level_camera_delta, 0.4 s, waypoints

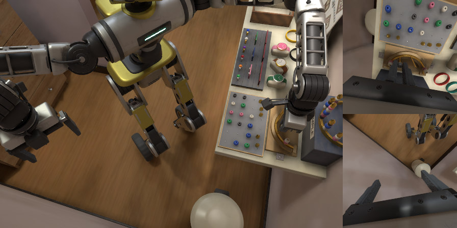R -340 541 222, 0 100 0, 82 0 57, 110. L 290 719 330, 0 100 0, 28 0 96, 14. Base. Camera 812, -8 88 47, 100 9 0

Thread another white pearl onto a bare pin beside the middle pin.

R500500500 L500527500500500500497 B500500500
